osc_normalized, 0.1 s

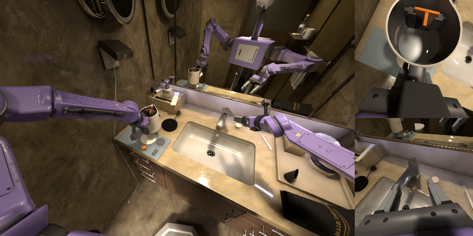R 649 -287 1028, 80 19 -57, 24 -97 0, 65. L 566 246 968, 41 -4 -91, -8 -100 1, 29. Base. Head 7 43. Camera 134 11 1472, 73 9 -68, 12 -99 0

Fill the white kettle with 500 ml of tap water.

[0.000, 0.000, 0.000, 0.000, 0.000, 0.000, -0.38, -0.015, 0.152, 0.003, -0.005, 0.004, 0.101, 0.99, 0.000, 0.000, 0.000, 0.000, 0.000]
